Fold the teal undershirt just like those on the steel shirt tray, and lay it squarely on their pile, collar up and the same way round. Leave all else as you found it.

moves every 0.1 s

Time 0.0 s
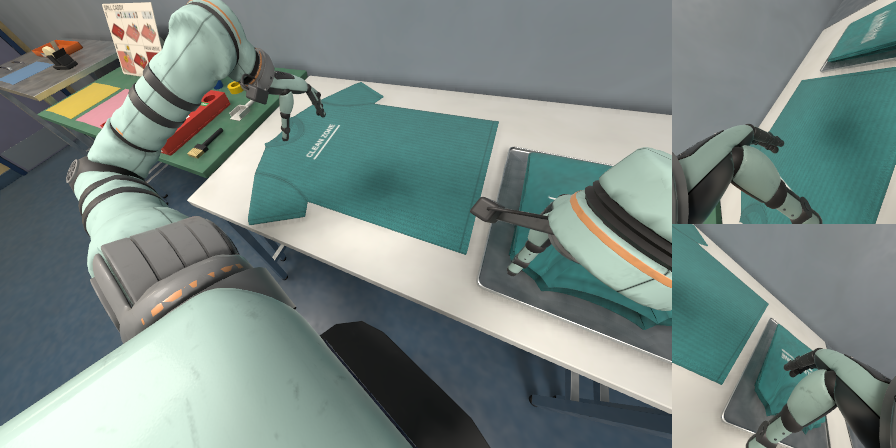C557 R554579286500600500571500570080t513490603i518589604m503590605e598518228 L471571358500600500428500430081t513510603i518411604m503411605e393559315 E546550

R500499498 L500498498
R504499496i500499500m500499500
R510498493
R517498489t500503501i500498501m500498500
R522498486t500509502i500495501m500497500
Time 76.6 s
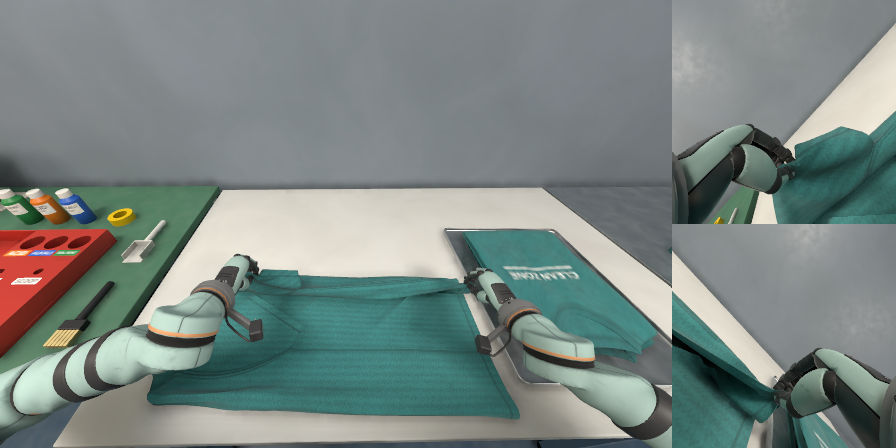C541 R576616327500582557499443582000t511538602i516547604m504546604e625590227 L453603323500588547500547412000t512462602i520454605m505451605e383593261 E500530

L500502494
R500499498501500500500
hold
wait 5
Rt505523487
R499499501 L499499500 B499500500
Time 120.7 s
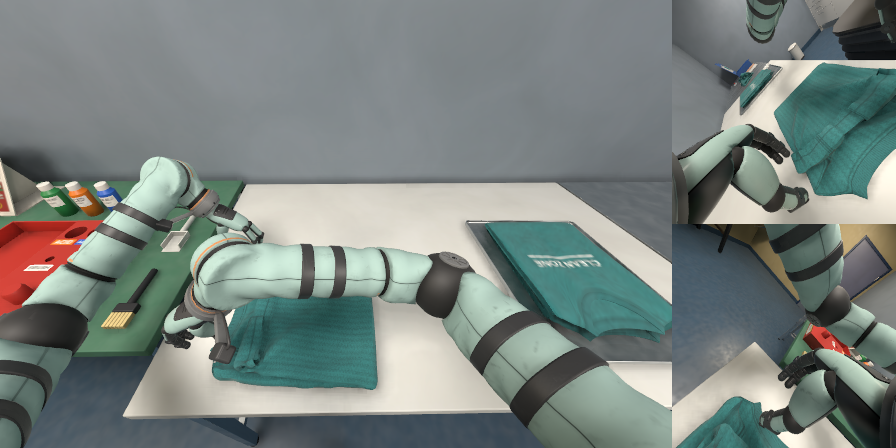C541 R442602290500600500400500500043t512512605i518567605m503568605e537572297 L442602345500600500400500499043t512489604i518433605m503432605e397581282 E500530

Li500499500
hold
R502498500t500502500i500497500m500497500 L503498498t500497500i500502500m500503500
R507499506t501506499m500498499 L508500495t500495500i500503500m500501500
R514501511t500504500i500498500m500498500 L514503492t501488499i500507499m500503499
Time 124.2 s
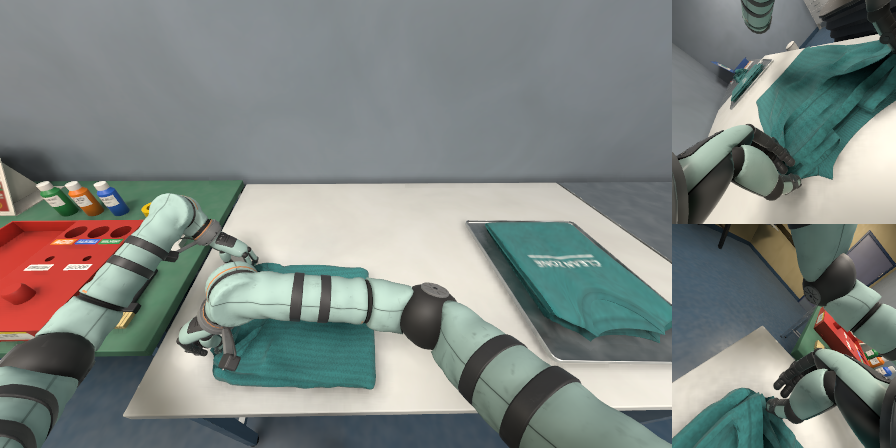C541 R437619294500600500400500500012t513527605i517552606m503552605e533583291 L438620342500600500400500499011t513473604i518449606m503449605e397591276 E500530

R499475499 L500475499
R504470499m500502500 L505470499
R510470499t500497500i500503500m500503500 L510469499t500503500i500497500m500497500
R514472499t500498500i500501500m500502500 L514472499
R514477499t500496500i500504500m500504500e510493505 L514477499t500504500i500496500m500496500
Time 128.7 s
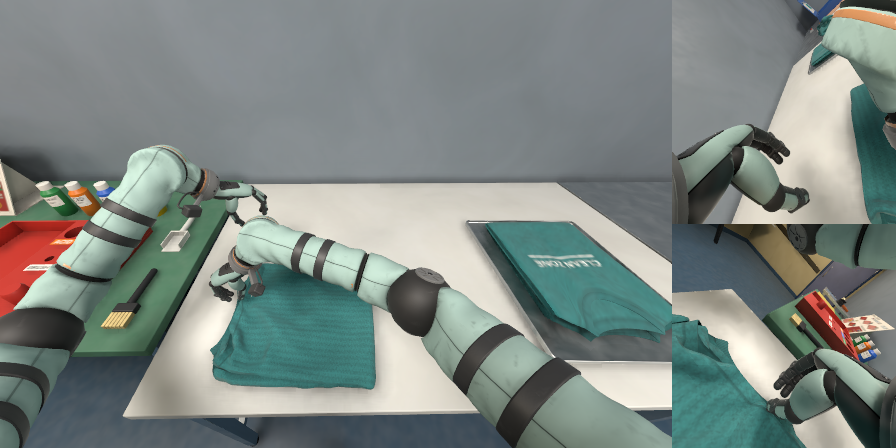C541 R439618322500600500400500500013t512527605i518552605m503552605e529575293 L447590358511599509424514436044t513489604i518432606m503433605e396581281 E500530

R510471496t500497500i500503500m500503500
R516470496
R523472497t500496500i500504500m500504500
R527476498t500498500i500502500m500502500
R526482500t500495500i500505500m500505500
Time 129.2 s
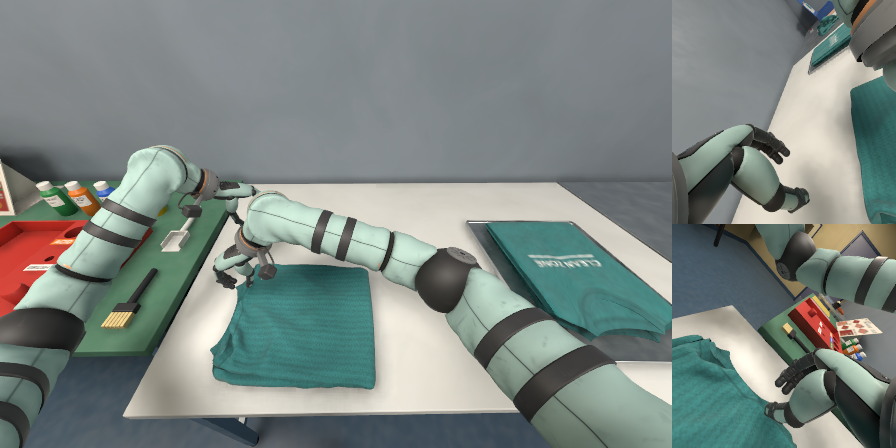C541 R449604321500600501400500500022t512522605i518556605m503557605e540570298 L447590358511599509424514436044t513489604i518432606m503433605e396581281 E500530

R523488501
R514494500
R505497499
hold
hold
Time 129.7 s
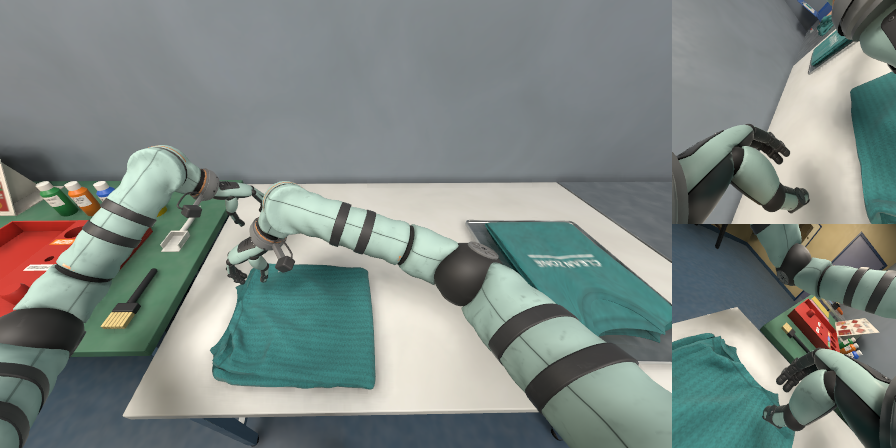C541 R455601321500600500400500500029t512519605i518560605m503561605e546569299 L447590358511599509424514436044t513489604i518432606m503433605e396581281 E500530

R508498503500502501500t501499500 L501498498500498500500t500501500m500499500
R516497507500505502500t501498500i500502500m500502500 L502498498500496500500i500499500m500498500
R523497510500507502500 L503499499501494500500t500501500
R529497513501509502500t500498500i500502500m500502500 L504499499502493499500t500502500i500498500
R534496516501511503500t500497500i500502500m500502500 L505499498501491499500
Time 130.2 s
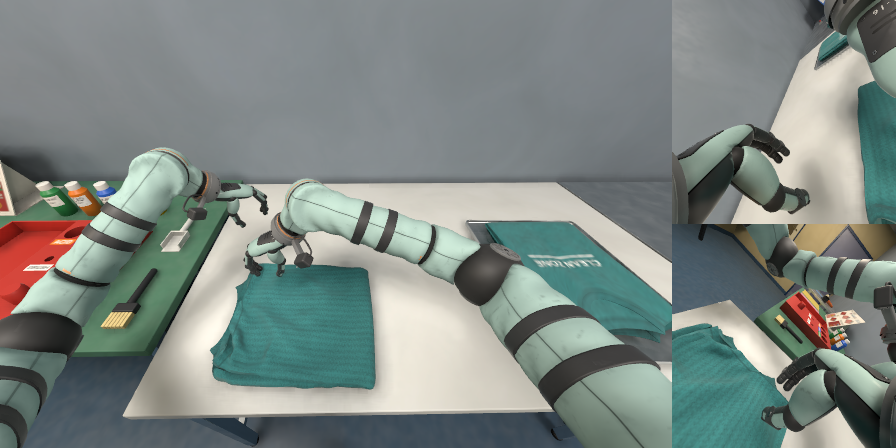C541 R464600326497600501401497510033t513517605i518562605m503562605e556570300 L448590358511599511430515430046t512490604i518431606m503431605e395582280 E500530

R537496517501512503500i500502500m500502500 L507499498501489499500t500502500m501498500
R539496518501512503500t500497500i500503500m500503500 L510499499501489499500
R539496519501512503500 L512500499501489499500t500502500i500498500m500498500
R539497519501513503500t500497500i500503500m500503500 L513500498502489500500
R539497518501513504500 L514501498502490500500t500502500m500499500
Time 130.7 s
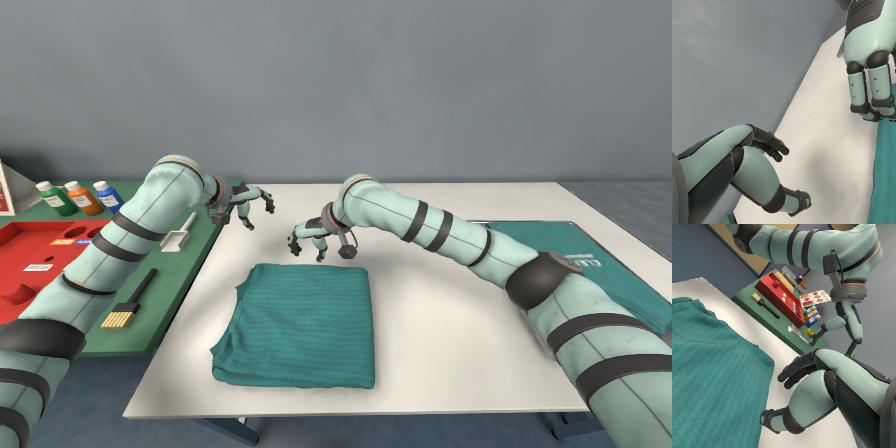C541 R484599337491599505406490534040t513513605i518566605m503566605e575572297 L453591358509598515447518417051t512492604i518429606m503429605e396584280 E500530

R539498518501513504500t500496500i500503500m500503500 L516501499501490499500
R539498518501513503500t500498500m500502500 L517500499501489499500t500502500i500498500m500498500e514507505
R539498518501512503500t500496500i500503500m500503500 L517501498502489499500
R539498517501512503500t500498500m500502500 L517502498502488499500
R539499517502512502500t500497500i500503500m500503500 L519502498501486500500
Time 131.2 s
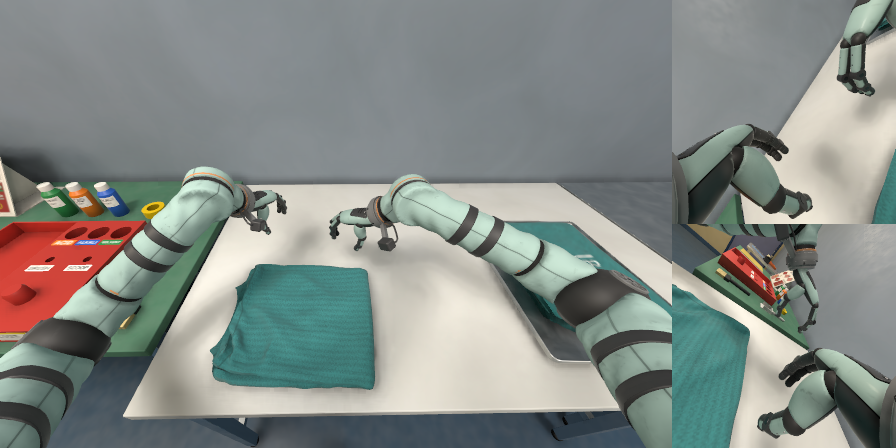C541 R506599348486599509418483555048t512509605i518570605m503570605e591574290 L461593358507598520466521408055t512494604i518427606m503427605e402588283 E500530

R538499517503512502500 L521502497502485500500t500501500i500499500m500499500
R538499517502512502500t500498500i500502500m500502500 L525502496503484500500
R538499517502511502500t500497500i500502500m500502500 L528502494503484501500t500502500i500499500m500498500
R538499517503511502500i500502500 L531503493502484501500
R538499516503511501500t500497500i500502500m500502500 L534504493502484500500i500499500
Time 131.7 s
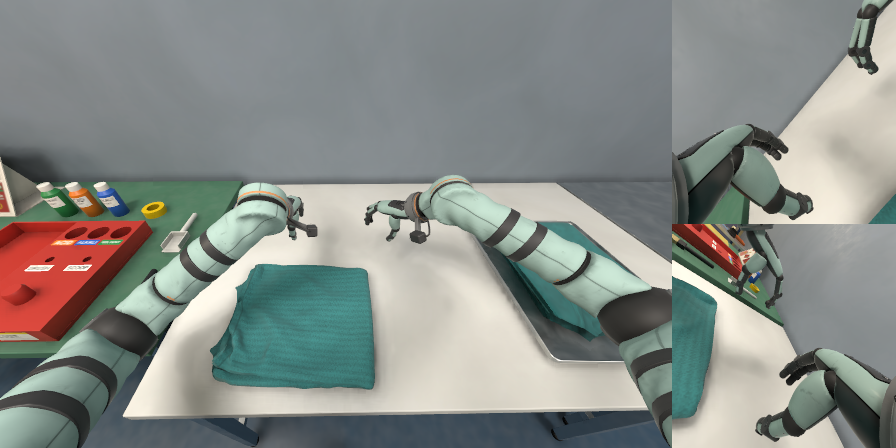C541 R527599358484597517433477571055t512506605i518573605m503573605e601574283 L475595356500597525495525403058t512496604i518426606m503425605e418592288 E500530

R538500516502511501500 L537505492503484500500
R537500516502511502500t500498500i500502500m500502500 L539504490503484500500t500501500i500498500m500499500
R536499515503511502500 L541505490502484500500
R535500515503511501500t500498500i500502500m500502500 L541505490502484501500t500501500
R531500513502510501500 L537504490503486501500e547497497
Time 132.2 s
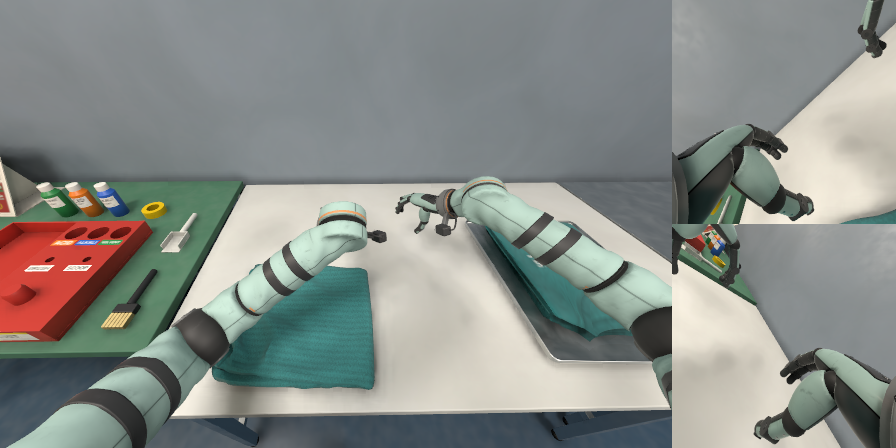C541 R548600368485596524450472582060t512503605i518575605m503575605e607574278 L497598352491596527525529408060t512497604i518424606m503424605e447596288 E500530

R525500510502508501500 L532504491502489500500m500499500
R518499508502506500500 L524503494501492500500
R512498505501505500500 L516502495501494500500e519492499
R506498502 L508500497
hold
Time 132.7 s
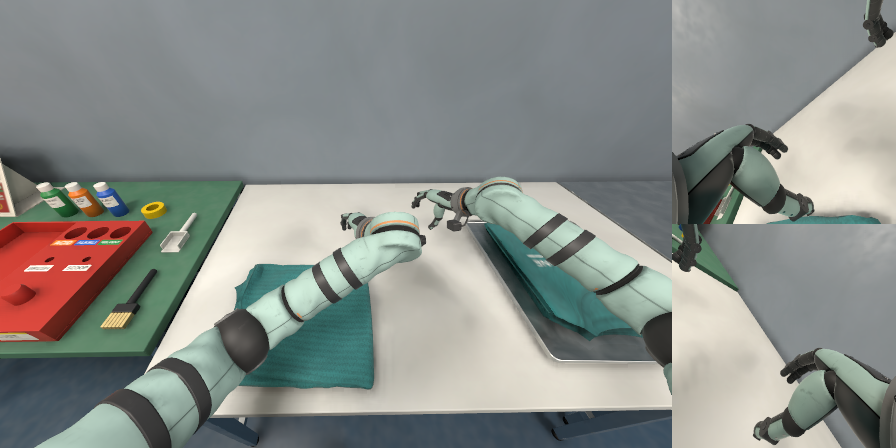C541 R558600372487595528460469586061t512502605i518576605m503576605e609574276 L509600349487595528539531413061t512497604i518424606m503423605e461593286 E500530

hold
hold
L499498498
hold
R497498499
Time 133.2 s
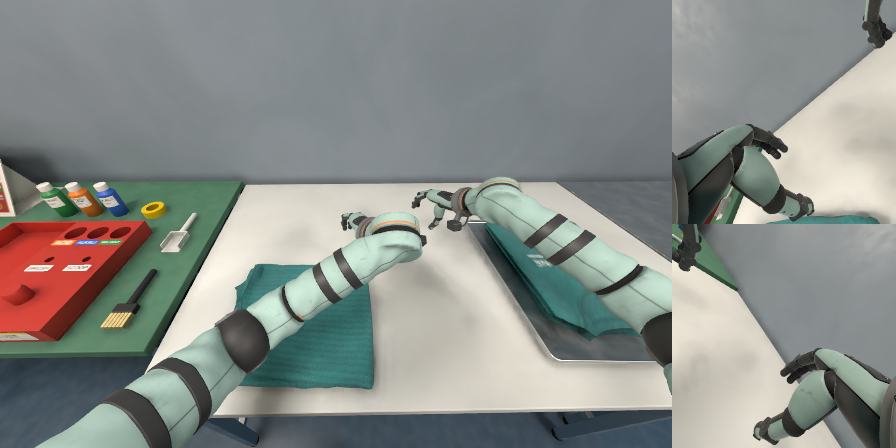C541 R558600372487595528460469586061t512502605i518576605m503576605e609574276 L509600349487595528538531413061t512497604i518424606m503423605e461593286 E500530

hold
hold
R498498498
B499498502
B496494508
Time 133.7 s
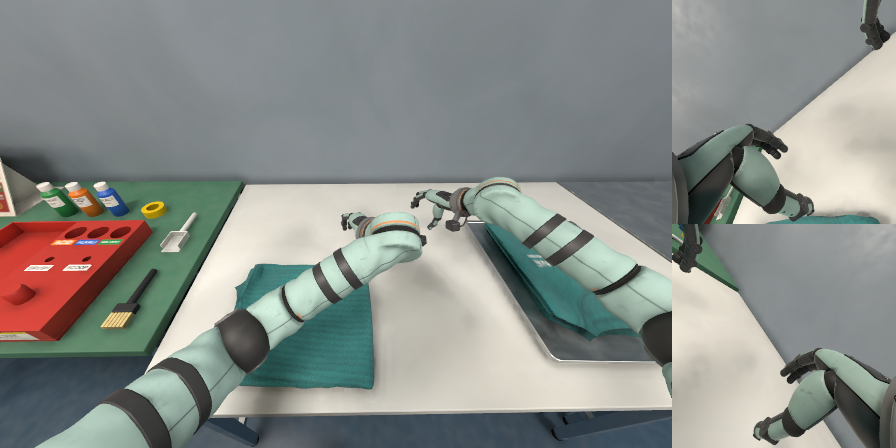C541 R557600372487595528460469586061t512502605i518576605m503576605e609574276 L509600349487595528538531413061t512497604i518424606m503423605e461593286 E500530

B493487515
B490481521
B487475527
B484469533
B482464540
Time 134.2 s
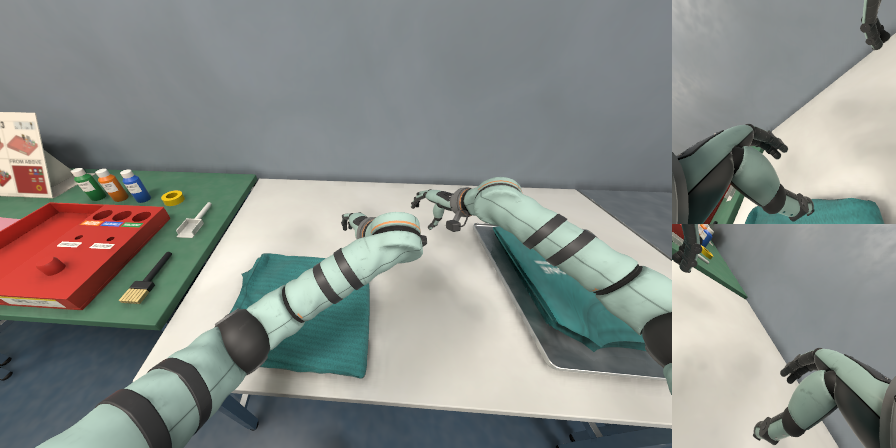C541 R558600372487595528460469586061t512502605i518576605m503576605e609574276 L510600349487595528538531413061t512497604i518424606m503423605e461593286 E500530

B479459545
B477455550
B476450555
B474446558
B472444562
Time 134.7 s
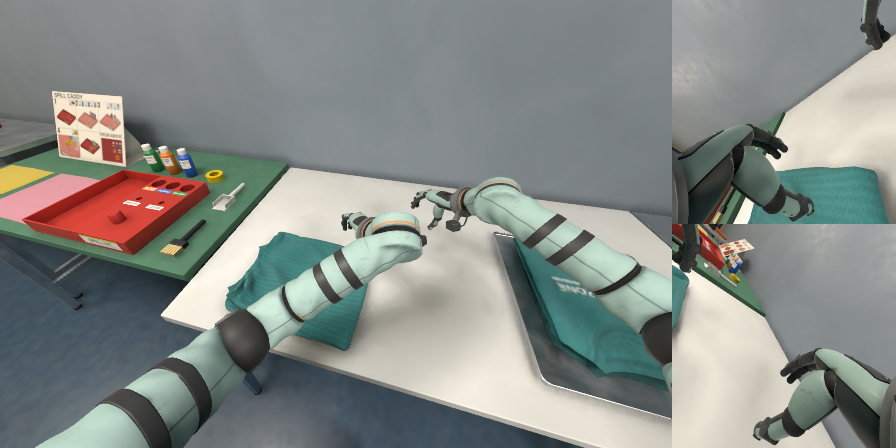C541 R558600372487595528460469586061t512502605i518576605m503576605e609574276 L510600349487595528538531413061t512497604i518424606m503423605e461593286 E500530

B471441565
B471439566
B470437568
R500499500 B470436569
B470437569
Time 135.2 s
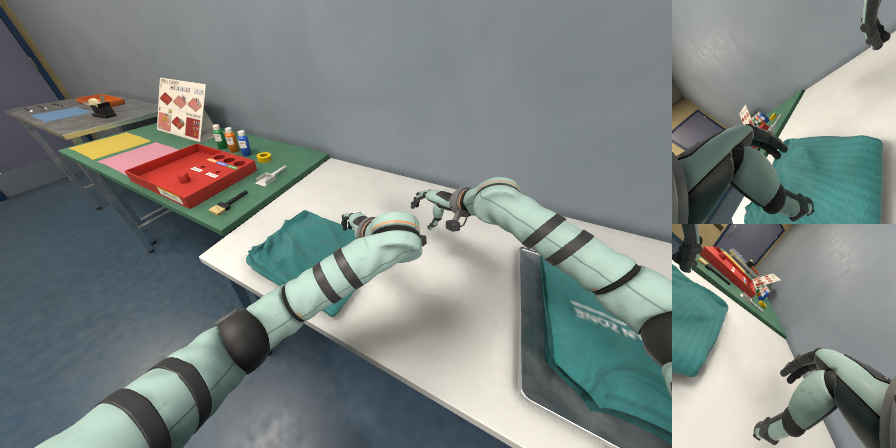C541 R558600373487595528460469586061t512502605i518576605m503576605e609574277 L510600349487595528538531413061t512497604i518424606m503423605e461593287 E500530

B470438568
B470439567
B471440565
B473443562
B474446559
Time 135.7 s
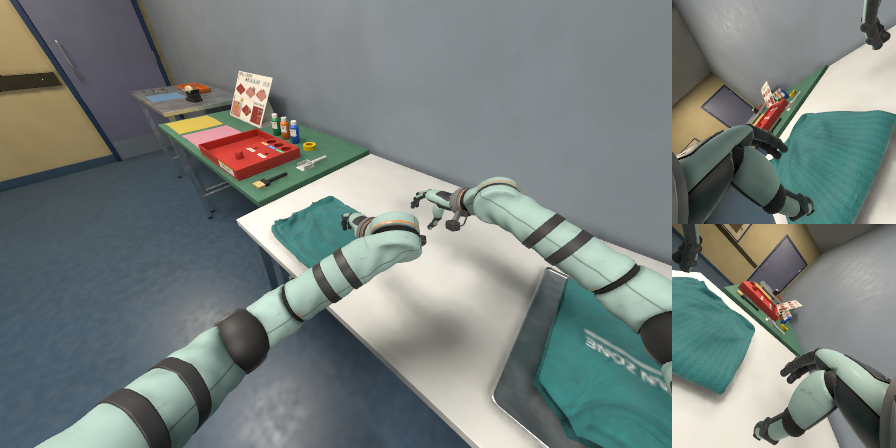C541 R557600373487595528460469586061t512502605i518576605m503576605e608574277 L509600350487595528538531413061t512497604i518424606m503423605e460593287 E500530

B475449555
B477454550
B479459546
B482463541
B484468534
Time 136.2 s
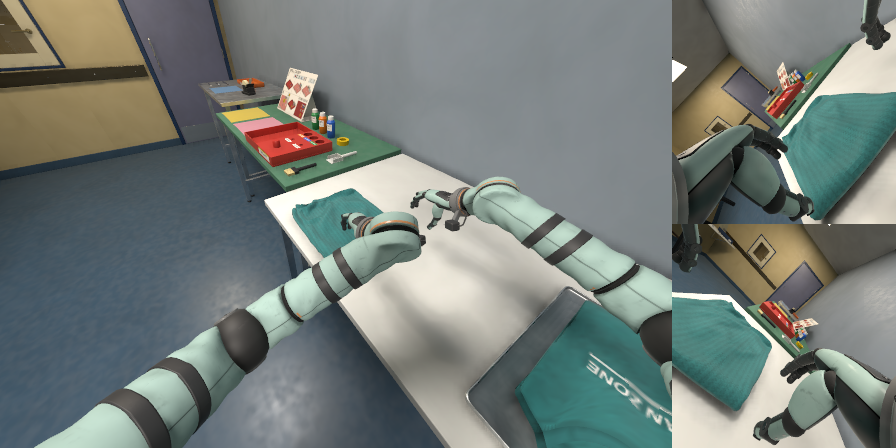C541 R557600373487595528460469586061t512502605i518576605m503576605e608574277 L509600350487595528538531413061t512497604i518424606m503423605e460593287 E500530

B486474528
B490480522
B493486516
B496492509
hold
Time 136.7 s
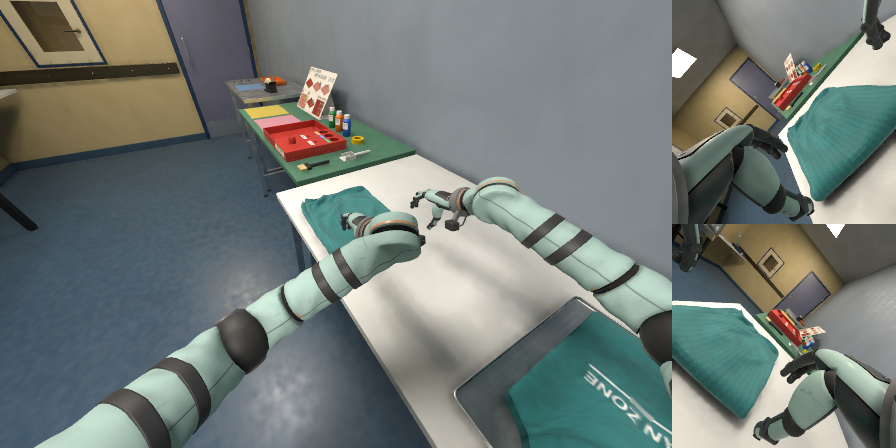C541 R557600373487595528460469586061t512502605i518576605m503576605e608574277 L509600350487595528538531413061t512497604i518424606m503423605e460593287 E500530

hold
hold
hold
hold
R498502500501500500500t500501500 L498503500501500500500m500501500
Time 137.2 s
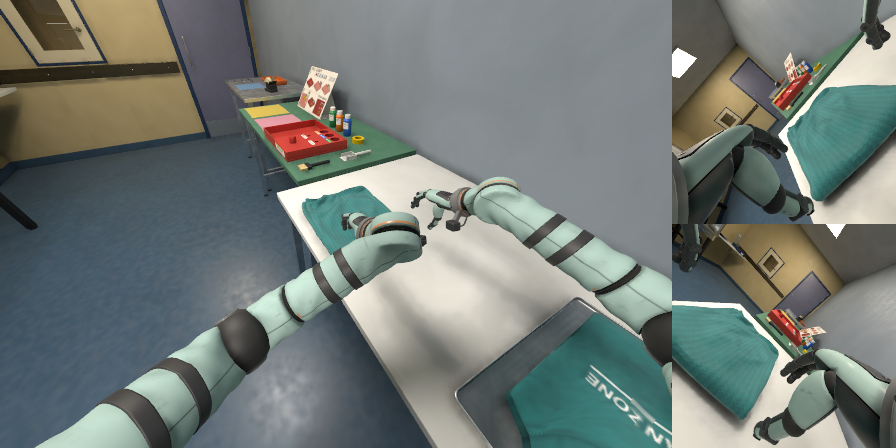C541 R557600372487595528460469586061t512502605i518576605m503576605e609574276 L509600349487595528538531413061t512497604i518424606m503423605e461593286 E500530

R496508502502500501500t500502500i500499500m500499500 L496508502502500501500t500499500i500502500m500502500
R494513504503500501500t501504500i500497500 L494512504503499501500t501495500
R493516505503500501500t500501500m500498500 L493516506503499501500t500497500i500501500m500502500
R492520506504499502500t500504500i500496500m500498500 L492520507504499502500t500496500i500502500
R492523507506499503500t501513500i500491500m500495500 L492523507505498502500t500489500i499507500m500505500
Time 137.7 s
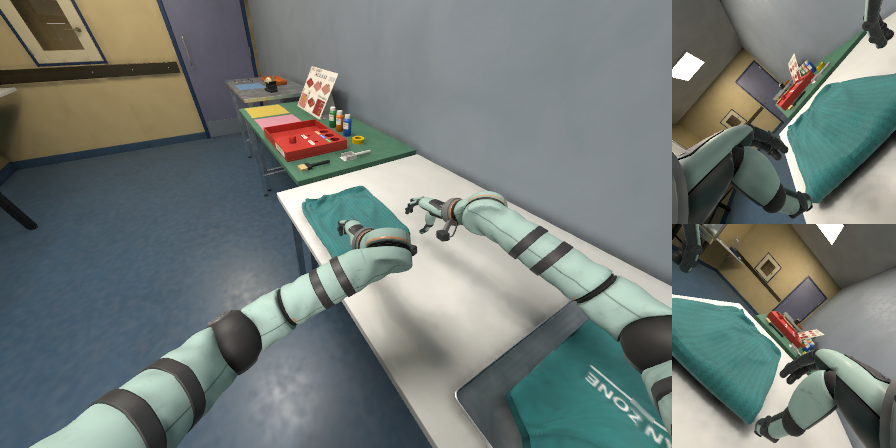C541 R554609375484593533460464584056t513505605i518573605m503574605e605580277 L507609353484593533539537415055t513494604i518426606m503426605e457595286 E500530

R493524507507500503500t500503500i500498500 L493524507506498502500t500498500i500504500m500504500e492500502
R493524507506500502500t500507500i500494500m500496500 L493524507506499502500t500494500i500503500
R494522506504500502500t500497500i500502500m500499500 L494521507504499501500t500503500i500500499
R495519505503500501500i500501500m500499500 L495518506503500501500m500501500
R497514504503500501500 L497514503t500503500
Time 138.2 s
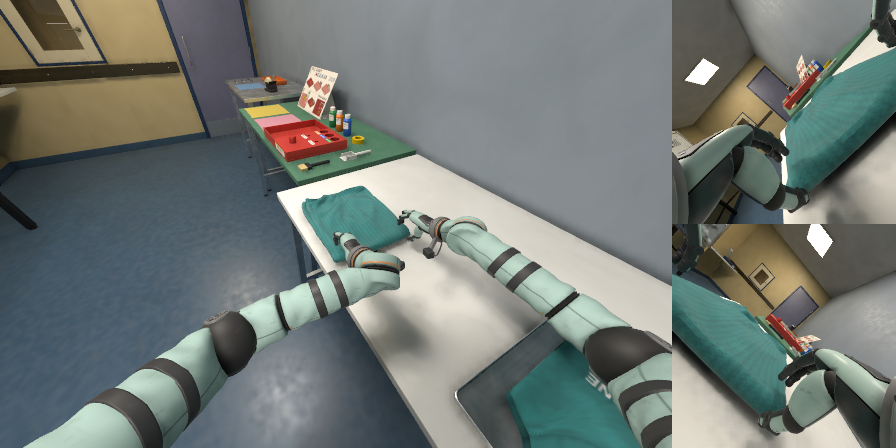C541 R551622380480589541461455580046t513511605i518569605m503570605e599589277 L504622357480589541539546420047t513490604i518431605m503430605e454596286 E500530

R498509502i500501500 L498510501501500500500
R498504500501500500500 L499505500501500500500i500500501
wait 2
Rt499499500
hold
L498498499
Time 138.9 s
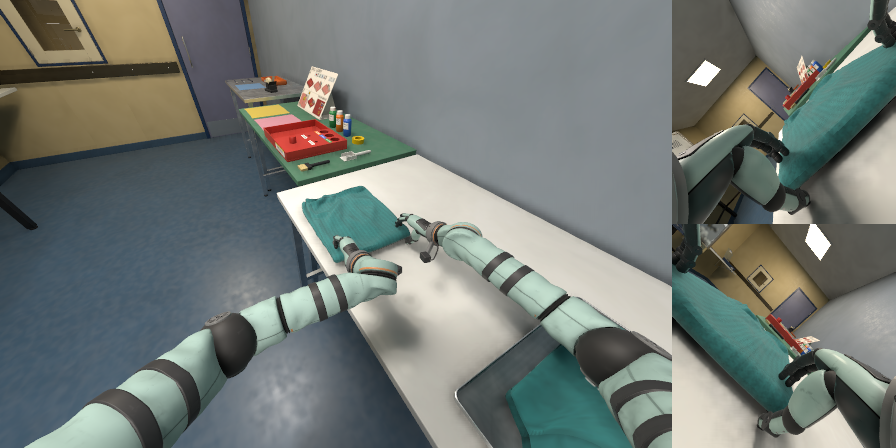C541 R551625381479588542461453579047t513510605i518569605m503570605e598591277 L503625358479588542539547421048t512491604i518430606m503430605e454596286 E500530

Rt499499499 L497498499
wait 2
Rt499498500
hold
Rt500503501i500498500m500499500 Lt500498500
R498499500t501508500i500495500m500497500 L498500500t501492500i500505500m500502500
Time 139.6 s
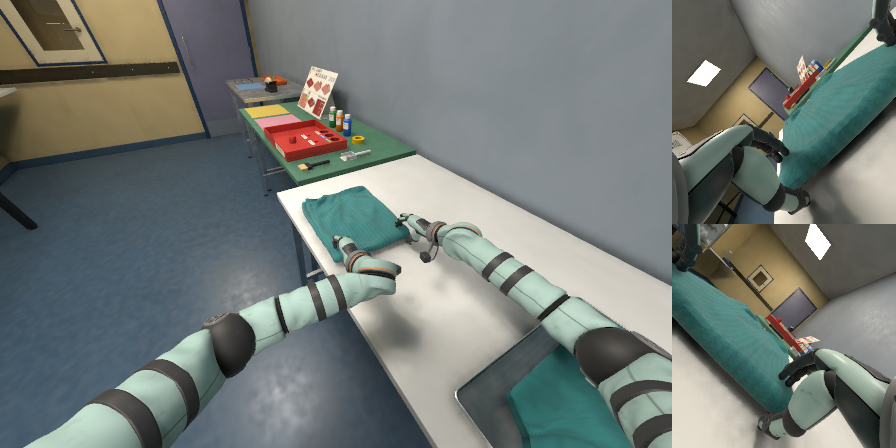C541 R551625381479588542461453579047t512509604i518569605m503569605e598591277 L503625358479588542539547421048t512490604i518430606m503430605e454596286 E500530

R498500500t501516498i500491499m500495499 L498500501t500497500i500504500m500504500
R498500500t502525494i499484497m500491498 Lt500491499i500506499
Rt501518496i499488498m500492498 L499499499t500499500i500502500m500501500
Rt499490502i500504501m500500501 L499500499t500498500i500503500m500501500
R498499498t499489504i501505502m500502502 Lt501490498i500508499m500505499
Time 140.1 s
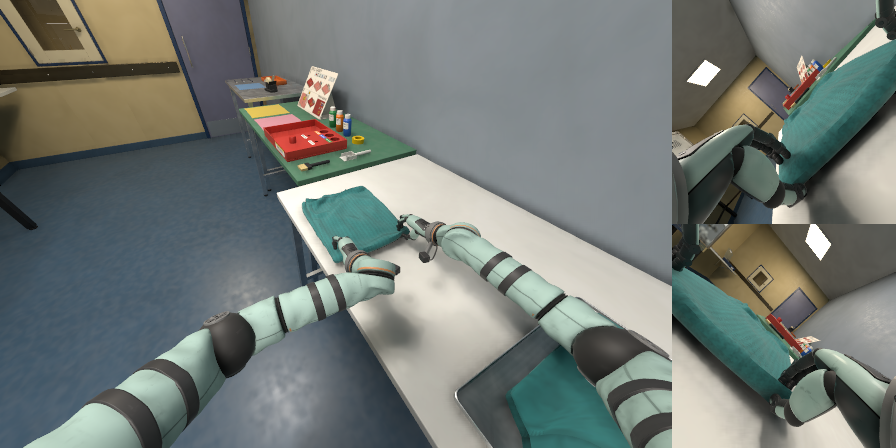C541 R551626382479588542461453579016t514529602i517556604m503561604e597591278 L502626359479588542539547421036t513484604i518436605m503433605e454596286 E500530

Rt499486503i501506501m500501501 L499499499t502479495i500515497m500508499
R499499499t500498500i500501500 Lt502479494i500515496m500509498
R499499499t500506499i500497499m500498499 L499500499t502478492i499516495m500510498
Rt500511498i500493499m500497499 Lt500489496i499510497m500507499
Rt501512498i500493499m500496499 Lt500497500i500506499m500502501
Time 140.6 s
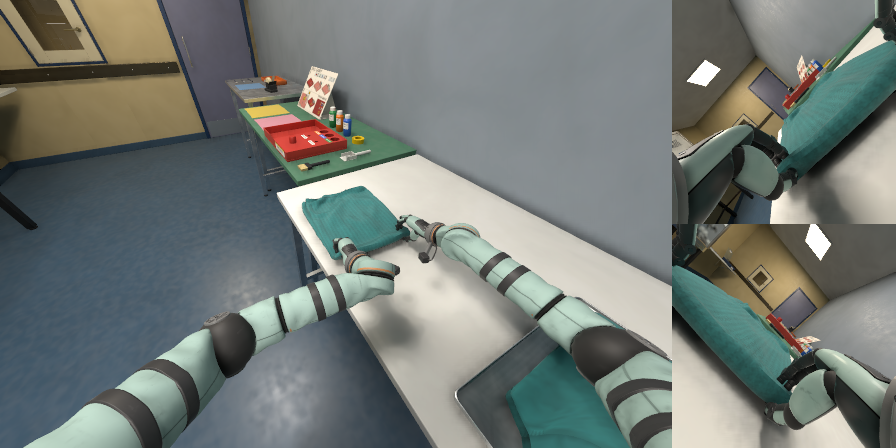C541 R551626382479588542461453579022t513524604i518558604m503561604e597591278 L502626359479588542539547421007t514466601i517447604m503445603e454596286 E500530

Rt501510497i500493499 Lt500499500i500505499
R498499499t501510497i499493499m500496500 L499499499t499502501i500503500
Rt500505499i500495499 Lt499507502i500499500m500499500
Rt500501500i500498499 Lt499510502i500496501m500498501
Rt500498501i500499500 Lt499509502i500496501m500498501
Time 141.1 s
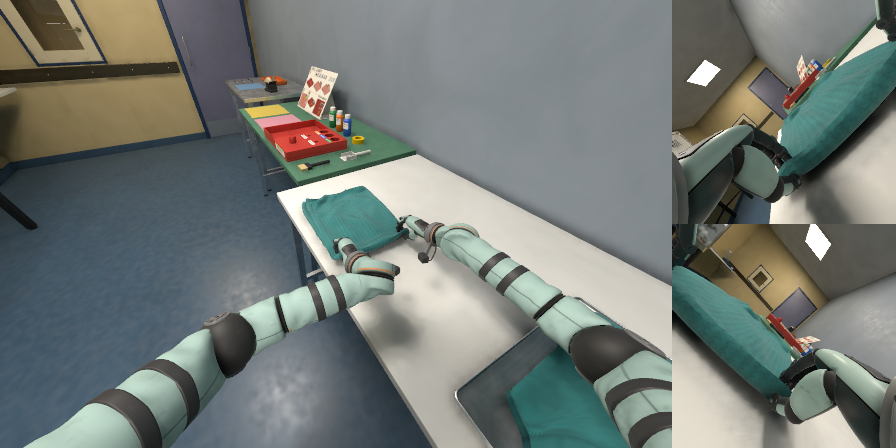C541 R551627382479588542461453579009t514533602i518553604m503556604e597591278 L502627359479588542539547421017t513474604i517445605m503444605e454596286 E500530

Rt500497501 Lt500507501i500497501
Ri500500501 Lt500500501i501500500
Rt499497501 L499499499t500498500i500502500m500502500
R499499499t499495502m500499501 Lt500496500i500504500m500503500
Rt500499501m500500501 L498500500t500493498i500504499m500502499
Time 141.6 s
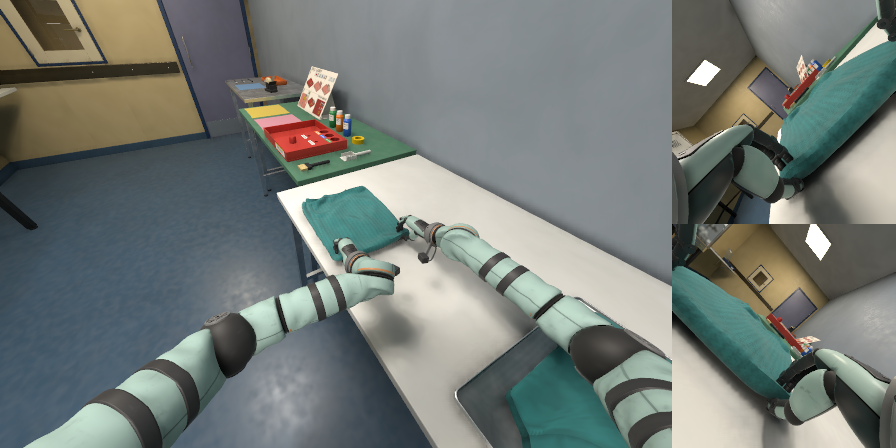C541 R551627382479588542461453579015t513527604i518553605m503556605e597591278 L502627359480588542539547421019t513476605i518445606m503445605e454596286 E500530

R498499499t501508498i500495499m500498500 Lt501483495i500510497m500505498
Rt502518494i499489497m500494498 L499499499t503475490i499516494m500508497
R499499498t503524489i499484494m501491497 L499499499t503474488i499518493m500509497
R499500498t503524488i499482492m501491496 L499500499m501509497
Lt503479489i499518492
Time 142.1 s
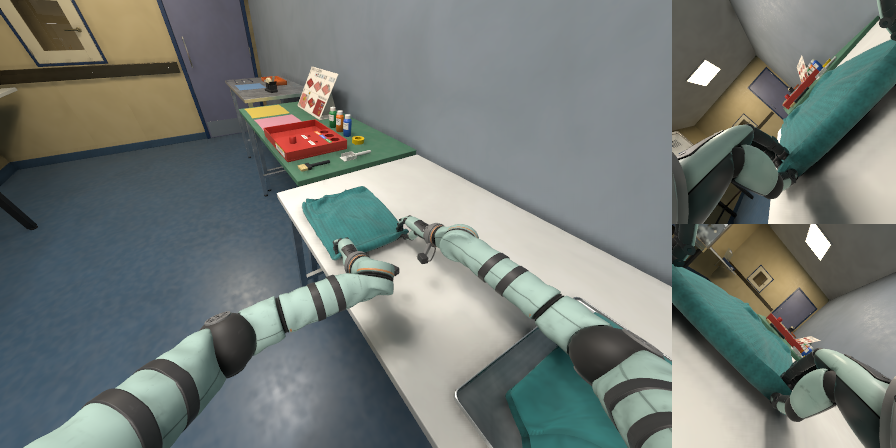C541 R550627382479588542461453579004t513535602i516551605m504552604e597591278 L502627360479588542539547421005t514466602i518449605m504447605e454596286 E500530

R499500499t502521490i500483493m500493497 L499500499t503478489i499519492m501510496
Rt503522489i501482492m500492497 Lm500510496
Rt503523488i500481492
Rt502524487i498480491m500491496 Lt502476488i493516493m500511496
Rt502524487 L499500500m500511496
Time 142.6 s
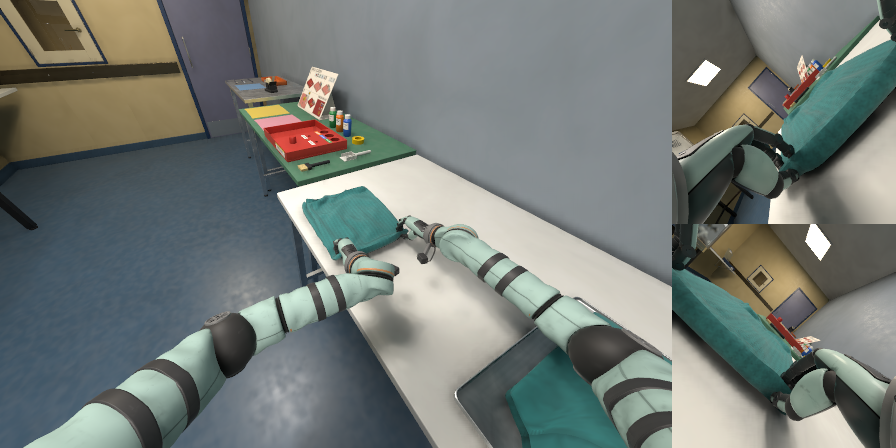C541 R550627383479588542461453579003t513535602i517551605m504552604e596591279 L502627360479588543539547421004t514467603i525452604m504448605e454596287 E500530

Lt502475487
hold
Lm500511495
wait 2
R499495500 L499496500
R499490501499500499500 L498491500499500500500
R499484501 L498485501498500499500e498493505
R498478500499500499500 L498479501m500511495e498491506
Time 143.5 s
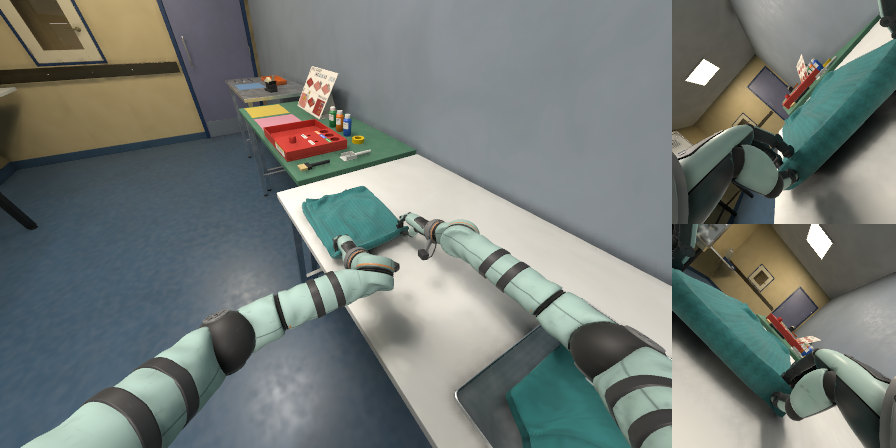C541 R550624383480589541461454580003t513535602i517551605m504552604e597589279 L502624360480589541539546420003t514467603i525453604m504448605e453595287 E500530

R498474500 L498475500e499492506
R498472500499500500500 L498473500499500500500t503474486e499492505
R497472500499500500500 L498472501i492515493e500491505
R498472501 L498472501m501511495e501490505
R498471501 L497473501500500500500
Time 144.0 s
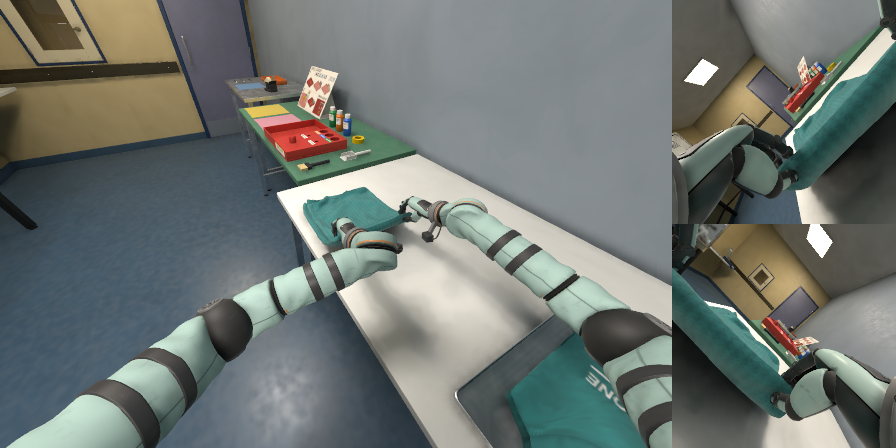C541 R550610384480590540461455580003t513535602i517551605m504552604e599583281 L501610361480590540539544420003t513467603i522452604m503448605e453591290 E500530

R497471501 L498472501i494516492
R497472501 L498472501
R498472501 L498472501
R498472501 L498472502
R498472501 L497473502501500500500m500512495e501486507
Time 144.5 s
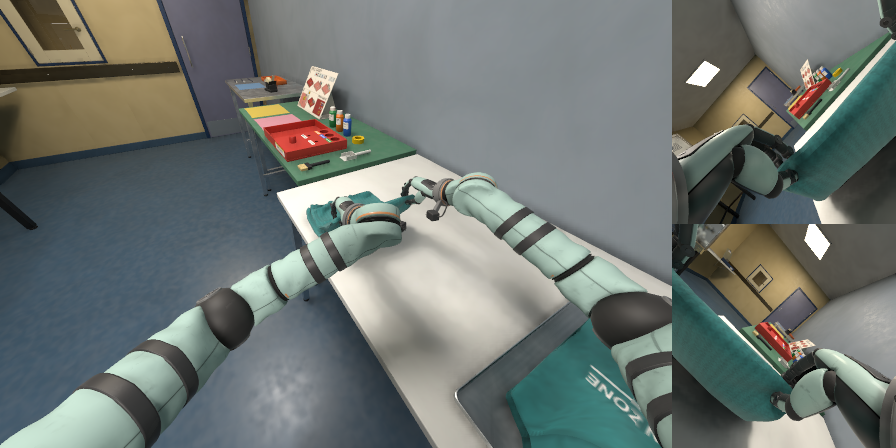C541 R549595385480590540461455580003t513535602i517551605m504552604e599576284 L501595362481590540539544419003t513467603i523453604m504448605e454586292 E500530

R498472501 L497473501i493516493e500486507
R497472501501500500500 L498472501e503486505
R498472501 L498472500e504486504
R498471501 L498472500501500501500t504473486
R498472500 L498472500
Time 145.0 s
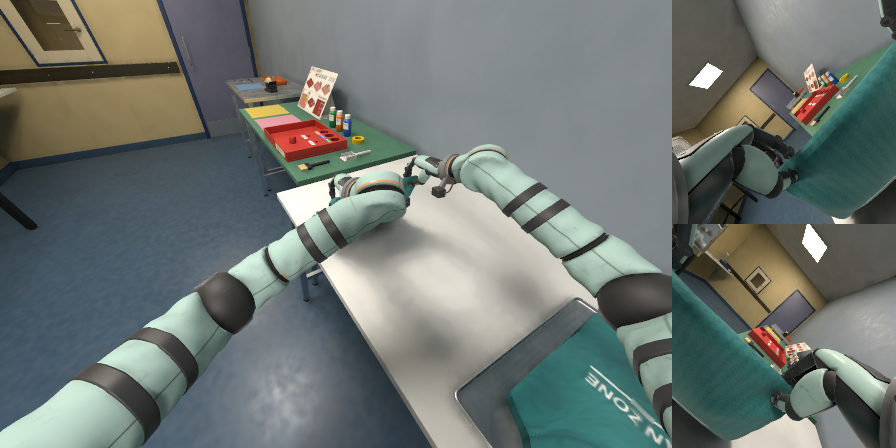C541 R548581387480589541461455580003t513535602i517551605m504551604e599569287 L500580364480589541539545420003t513467603i524454604m503449605e456579295 E500530

R498472500 L498473500m501512495
R498472500501500500500 L498472500
R499472499502500501500 L498472500501500500500i492516492
R499472499 L499472499502500501500t503472485m499513494
R499471499502500501500 L499472498503500501500e501483505
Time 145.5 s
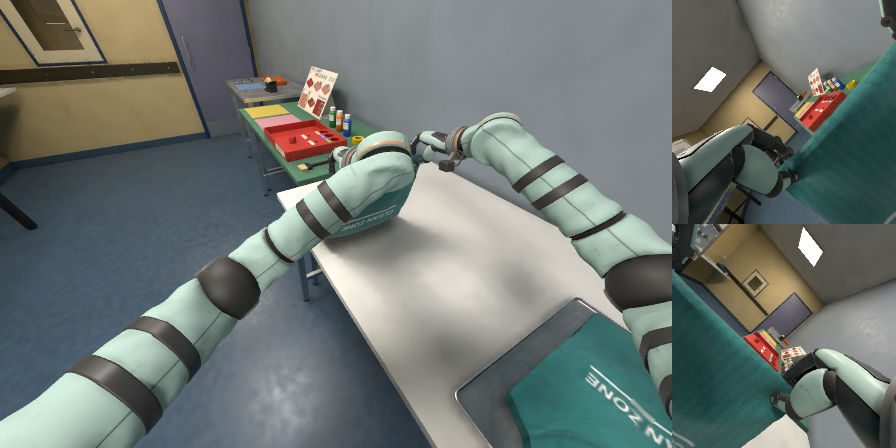C541 R548566387479588542461453579003t513535602i517551605m504551604e598562288 L500566365479588542539547421003t513467603i522453605m504449606e459572296 E500530

R499471499 L499473498503500501500i494518491e500482505
R498472498502500501500 L498472499502500501500
R498472498503500501500 L498472499502500501500
R499472498503500501500 L499472498503500501500i497519491
R499472498503501501500i500479491 L499472498503500501500
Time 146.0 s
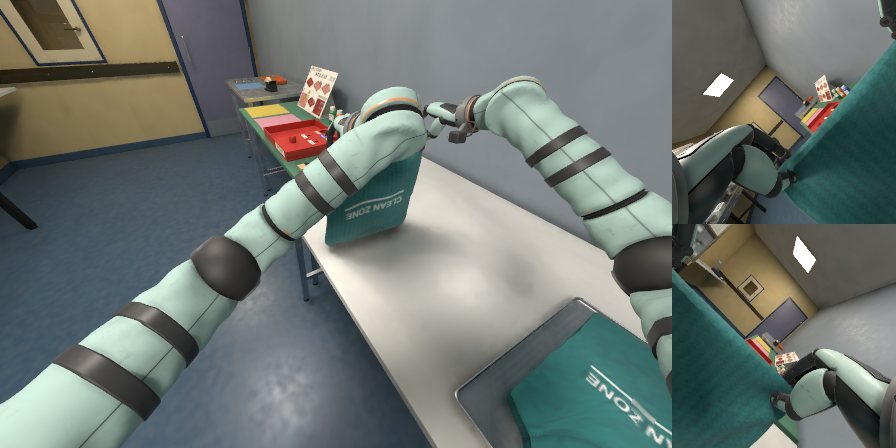C541 R548551387477586545462449577003t513535602i517551605m504552604e597555290 L500551365478586546538551423003t511467603i519452605m502450606e460563298 E500530

R499472499503501501500 L499472498502500501500
R499472498502500501500t503524487m500491497 L499473497502500501500
R499472497502500501500 L499473497503501501500
R500472496502500501500 L499472496503501501500e500478502
R500473495502500501500t503525487m500490496 L500473495502500501500
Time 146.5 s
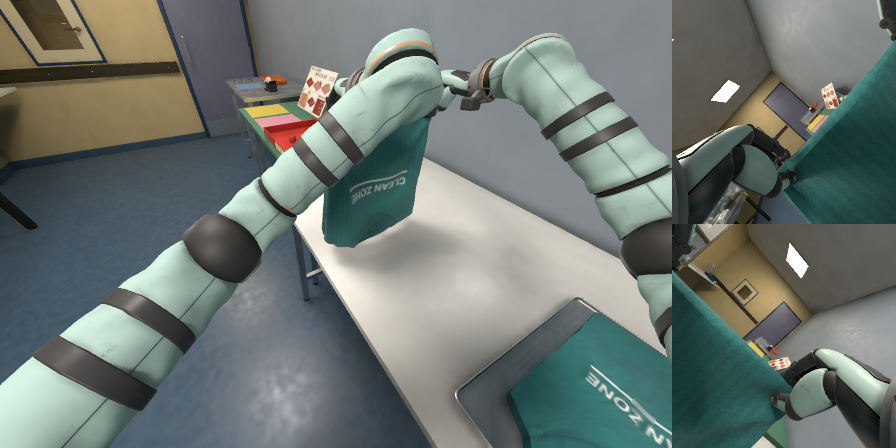C541 R548536387476584549464445576003t514535603i518551605m503551605e595548291 L500536364476584550536555425003t511467603i518452605m502450606e462553298 E500530

R500475495503500501500i499479490 L500476494502500501500
R501478495t503525486 L500479494502500501500
R501482495501500500500t503526486i499478490 L500483495
R500487496501500500500 L500487496501500500500
R499492497 L500492497
